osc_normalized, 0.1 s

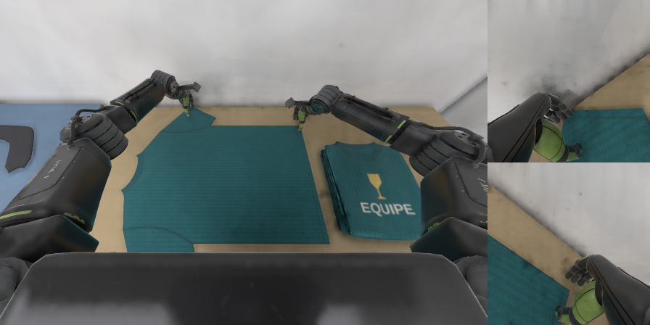R 622 -236 44, 0 -1 -100, 100 0 0, 50, tips 15 15 125, 21 79 125, 4 80 125, -12 80 122, -28 82 110. L 721 256 34, 0 1 -100, -100 0 0, 50, tips 15 -15 124, 21 -79 126, 4 -80 125, -12 -80 122, -27 -82 109. Base. Head 0 57. Camera 94 0 550, 54 0 -84, 0 -100 0

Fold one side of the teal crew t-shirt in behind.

[-0.013, 0.012, -0.007, 0.000, 0.000, 0.000, -0.04, 0.000, 0.000, 0.000, 0.000, 0.000, 0.000, 0.000, 0.000, 0.000, 0.000, 0.000, 0.000, 0.000, 0.000, 0.000, 0.011, -0.001, -0.008, 0.000, 0.000, 0.000, -0.04, 0.000, 0.000, 0.000, 0.000, 0.000, 0.000, 0.000, 0.000, 0.000, 0.000, 0.000, 0.000, 0.000, 0.000, 0.000, 0.000, 0.000, 0.000, 0.000, 0.000]
